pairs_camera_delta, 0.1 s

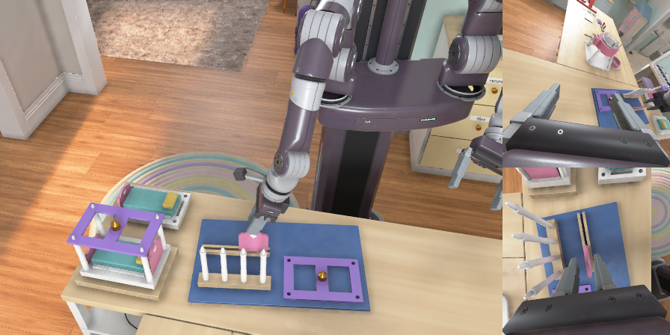R 7 139 1131, -36 67 65, 6 -68 73, 29. L 496 58 1013, -46 87 -15, -89 -47 2, 94. Base. Camera 1007, 0 -73 -69

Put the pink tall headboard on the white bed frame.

R: position x=+0 y=+13 z=+12 rotation rx=+0.6 ry=+0.0 rz=+0.1 | L: position x=+0 y=+0 z=+0 | base forward=+0 left=+0 turn_left=+0.0
